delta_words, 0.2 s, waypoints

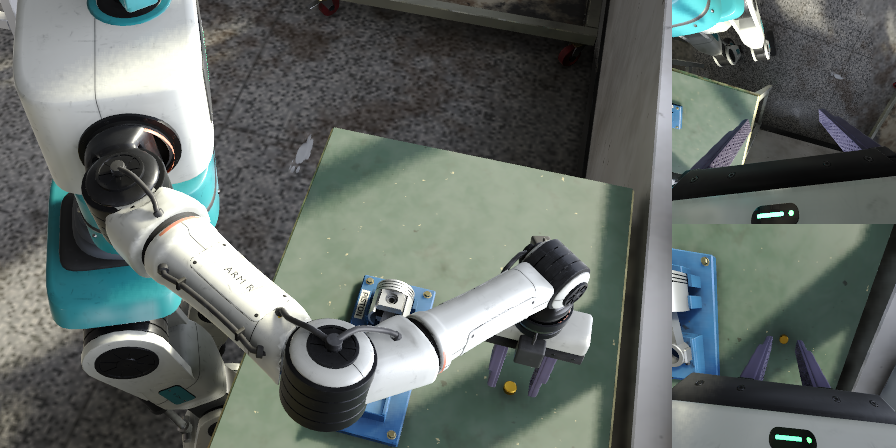R 240 1048 525, -1 100 0, 96 1 -27, 44. L -8 808 1135, 0 100 0, -17 0 99, 128. Base. Camera 1082, 0 80 60, 100 0 0

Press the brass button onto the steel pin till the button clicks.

R right 0 tipaway 0 L right 0 B501500500
